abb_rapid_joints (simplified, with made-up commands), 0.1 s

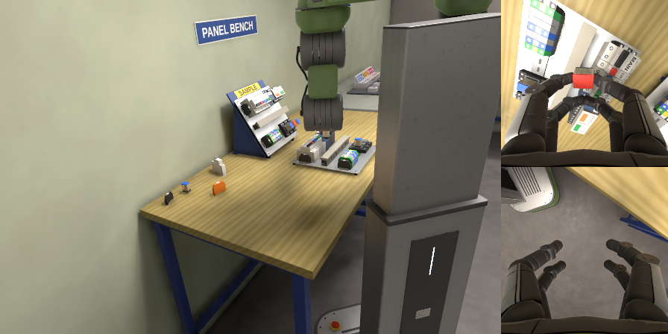R joints 31 -21 77 57 120 148 103, 419 -400 130, 0 0 -100, 97 -25 0, 64, tips 19 -40 146, 18 40 146, -18 40 146, -18 -40 146. L joints -24 -14 81 43 55 -142 -32, 473 28 139, 0 1 -100, 35 94 1, 20, tips 19 16 145, 18 -20 146, -18 -4 140, -18 4 141. Torso joints 812. Base. Camera -764 546 614, 90 -13 -42, -19 -98 -10
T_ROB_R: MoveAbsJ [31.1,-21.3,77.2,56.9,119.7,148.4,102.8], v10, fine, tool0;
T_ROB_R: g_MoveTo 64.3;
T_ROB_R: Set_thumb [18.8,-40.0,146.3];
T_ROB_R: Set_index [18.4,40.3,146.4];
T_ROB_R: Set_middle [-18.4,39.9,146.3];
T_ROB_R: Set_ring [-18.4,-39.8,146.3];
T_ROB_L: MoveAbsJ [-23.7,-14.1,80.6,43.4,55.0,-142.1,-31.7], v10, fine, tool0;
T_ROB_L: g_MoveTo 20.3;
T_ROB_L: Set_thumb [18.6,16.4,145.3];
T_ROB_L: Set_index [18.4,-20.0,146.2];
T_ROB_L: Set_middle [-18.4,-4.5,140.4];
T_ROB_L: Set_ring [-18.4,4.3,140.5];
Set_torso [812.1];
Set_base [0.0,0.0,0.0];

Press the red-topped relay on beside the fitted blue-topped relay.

T_ROB_R: Set_index [18.4,39.9,146.4];
T_ROB_R: Set_middle [-18.4,40.2,146.3];
T_ROB_R: Set_ring [-18.4,-39.2,146.4];
T_ROB_L: MoveAbsJ [-31.0,-2.3,72.7,38.0,52.8,-138.6,-36.3], v500, fine, tool0;
T_ROB_L: g_MoveTo 5.4;
T_ROB_L: Set_thumb [17.9,-23.7,119.3];
T_ROB_L: Set_index [18.4,36.3,99.2];
T_ROB_L: Set_middle [-18.4,34.7,106.3];
T_ROB_L: Set_ring [-18.4,-35.2,107.0];
Set_base [0.1,-0.1,0.0];
